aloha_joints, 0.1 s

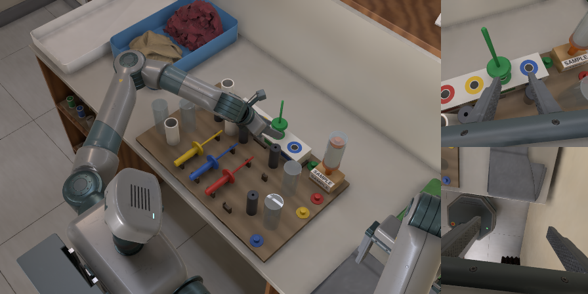R joints 5 133 22 93 -43 109 -162, 379 -468 478, 0 0 -100, 0 -100 0, 128. L joints 100 40 -93 116 -118 71 -108, 694 129 165, 62 -17 -76, -20 -98 6, 53. Torso joints 590. Base. Camera -145 -535 1461, 41 45 -80, 74 -68 0
[1.737, 0.702, -1.623, 2.021, -2.067, 1.237, -1.893, 0.41, 0.090, 2.319, 0.388, 1.629, -0.743, 1.895, -2.820, 1.00, 0.590, 0.000, 0.000, 0.000]

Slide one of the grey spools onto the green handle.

[1.797, 0.597, -1.637, 1.905, -1.870, 1.352, -1.878, 0.41, 0.089, 2.322, 0.390, 1.621, -0.740, 1.900, -2.824, 1.00, 0.588, 0.000, 0.000, 0.000]
